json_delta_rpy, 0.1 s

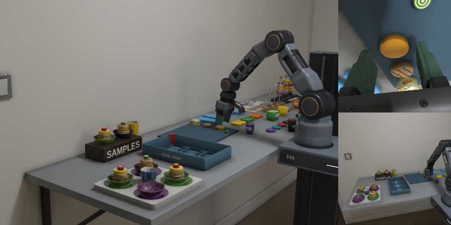R -11 -485 57, 0 -20 -98, 100 0 0, 54. Base. Camera 1871 625 609, -77 -59 -23, -61 79 1

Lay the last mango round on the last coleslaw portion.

{"arm": {"position": {"x": -1.3, "y": -7.1, "z": -7.0}, "rotation": {"roll": -0.1, "pitch": -0.2, "yaw": 0.0}}}
